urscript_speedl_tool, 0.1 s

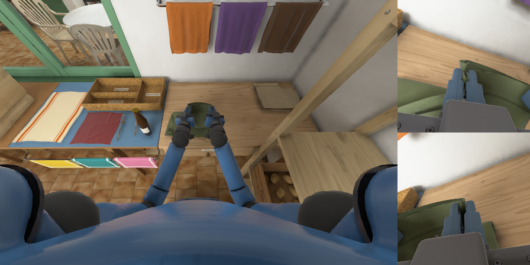R 72 580 517, -9 17 98, 98 21 5, 9. L -56 579 514, 12 17 98, 97 -21 -9, 7. Base. Head 0 58. Camera 1539, 0 85 53, 100 0 0

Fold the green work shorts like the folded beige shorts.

speedl(in_tool([0.104, -0.013, 0.096, 0.00, 0.00, 0.00]), a=5) # right
rq_move(234) # right
speedl(in_tool([0.103, 0.013, 0.097, 0.00, 0.00, 0.00]), a=5) # left
rq_move(243) # left
set_base([0.000, 0.000, 0.00])
set_head([0.00, 0.00])
